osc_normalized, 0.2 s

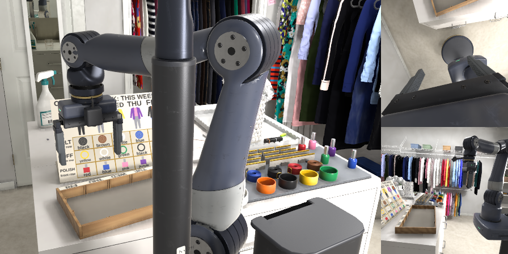R 317 153 1236, 0 0 -100, 0 -100 0, 110. Base. Camera -468 379 1592, 80 -49 -34, -51 -86 3

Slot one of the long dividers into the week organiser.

[0.003, -0.009, 0.000, 0.000, 0.000, 0.000, -1.00, 0.052, -0.206, -0.021]
